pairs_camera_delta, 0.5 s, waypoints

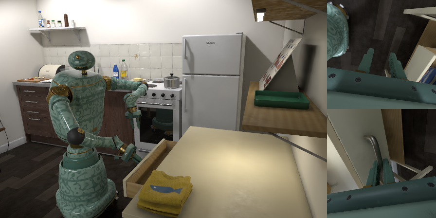R -135 328 1459, 82 55 -15, -46 79 41, 10. L -204 133 1751, 18 96 21, 91 -9 -40, 36. Base. Camera 1392, -2 -96 -27

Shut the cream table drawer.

R: position x=+106 y=+9 z=-39 rotation rx=+0.1 ry=+0.4 rz=+0.1 grip=-9 | L: position x=+1 y=+0 z=+0 rotation rx=+0.0 ry=+0.0 rz=+0.1
